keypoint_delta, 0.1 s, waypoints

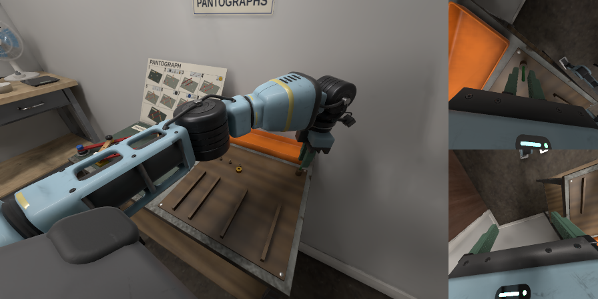R 301 184 4, 0 100 0, -83 0 57, 110. L 249 349 377, 0 100 0, -9 0 -100, 20. Base. Head 34 39. Camera 412, 0 63 78, 100 0 0

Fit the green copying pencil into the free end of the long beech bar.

R500500500 L500503500500500500500501500 B500500500 E498500
